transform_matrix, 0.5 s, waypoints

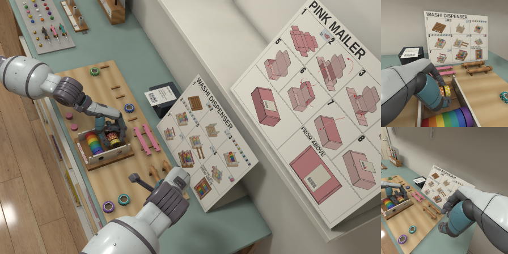R 755 -346 294, -12 29 -95, 92 40 0, 26, tips 21 35 153, 30 81 155, 6 81 155. L 754 26 57, 2 -56 -83, -100 -3 0, 19, tips 22 -32 153, 22 -86 155, 9 -56 78. Base. Camera 403 -839 1388, 39 48 -79, 88 -45 16
right matrix: -0.376 0.918 -0.124 0.755 0.871 0.396 0.290 -0.346 0.315 0.001 -0.949 0.294; gripper: 0.026; thumb: 0.021 0.035 0.153; index: 0.030 0.081 0.155; middle: 0.006 0.081 0.155
left matrix: 0.022 -1.000 0.017 0.754 -0.830 -0.028 -0.556 0.026 0.557 -0.001 -0.831 0.057; gripper: 0.019; thumb: 0.022 -0.032 0.153; index: 0.022 -0.086 0.155; middle: 0.009 -0.056 0.078
base: 0.000 0.000 0.000

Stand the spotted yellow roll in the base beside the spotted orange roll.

right matrix: -0.379 0.917 -0.124 0.755 0.871 0.398 0.288 -0.346 0.313 0.001 -0.950 0.295; middle: 0.006 0.082 0.155
left matrix: 0.023 -1.000 0.017 0.754 -0.794 -0.028 -0.608 0.029 0.608 0.000 -0.794 0.056; gripper: 0.004; thumb: 0.023 -0.044 0.151; index: 0.024 -0.073 0.152
